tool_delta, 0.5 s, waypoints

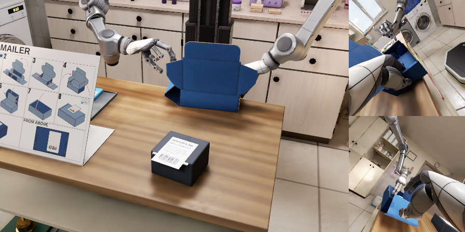R -25 500 1217, 68 70 -23, 65 -72 -26, 51, tips 13 17 134, 25 85 135, 7 85 135, -11 44 71. L 251 574 1120, -10 99 -2, 97 9 -24, 3, tips 19 -53 133, 25 -73 135, 7 -72 134, -11 -46 60. Base. Camera 1410, 1 51 86, 100 -1 0

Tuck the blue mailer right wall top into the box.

R469487549485511486499i500500500m501500500r500500500 L502502514498502499497t504470482i498514496m499514495r500499500 B500500500
